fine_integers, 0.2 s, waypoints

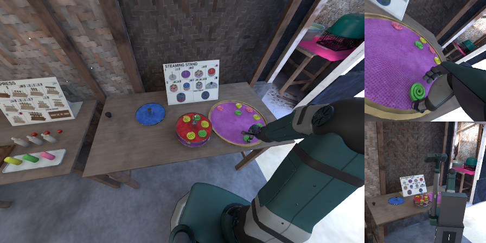R 540 -25 32, 0 0 -100, 100 -8 0, 62, tips 15 9 125, 21 86 126, 4 86 125. Base. Head 24 53. Camera 8 203 708, 55 25 -80, 41 -91 0
53980,-2489,3175,23040,21323,-56,6202,1520,862,12450,2147,8570,12558,387,8558,12535,0,0,0,4224,9214

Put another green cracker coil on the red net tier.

54047,-2508,2090,23130,21221,-53,6399,1532,750,12447,2143,8657,12553,391,8650,12534,1,3,-1,4219,9208
